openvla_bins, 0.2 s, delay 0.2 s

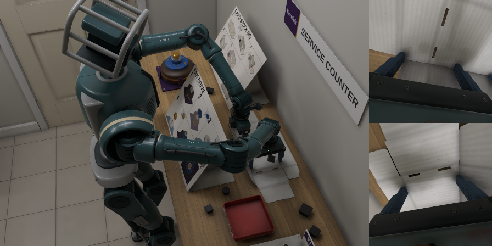R 321 155 1561, 8 67 74, -97 22 -9, 110. L 232 54 1662, 5 68 73, 23 71 -67, 110. Base. Camera 2153, -5 -67 -74

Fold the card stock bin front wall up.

133 124 126 128 128 128 255 140 125 129 128 128 128 255 128 128 128
